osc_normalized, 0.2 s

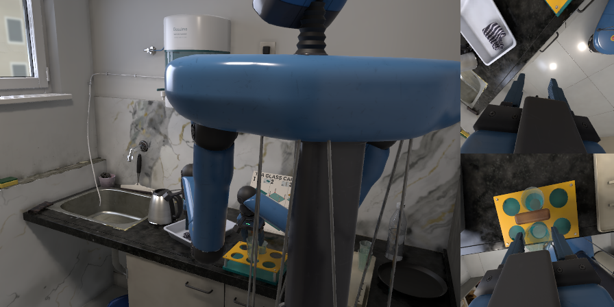R 483 16 146, 28 -19 -94, -57 -82 0, 56. L 503 269 226, 30 4 -95, -96 4 -29, 50. Base. Camera -789 300 810, 96 -14 -23, -14 -99 2

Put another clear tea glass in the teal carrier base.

[0.000, 0.000, 0.000, 0.000, 0.000, 0.000, -0.05, 0.000, 0.000, 0.000, 0.000, 0.000, 0.000, -0.07, 0.000, 0.000, 0.000]
